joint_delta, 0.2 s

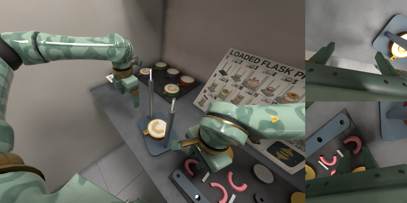R joints 109 21 -104 127 -117 91 -56, 333 -50 60, 0 -1 -100, 71 71 -1, 30. L joints 116 57 -107 114 128 -101 61, 459 268 108, 0 0 -100, -43 -90 0, 102. Torso joints 279. Base. Camera 165 31 455, 64 27 -72, 39 -92 0

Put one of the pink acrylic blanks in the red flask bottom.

R500501500500501500499500 L464504522404492482334500 B500500500
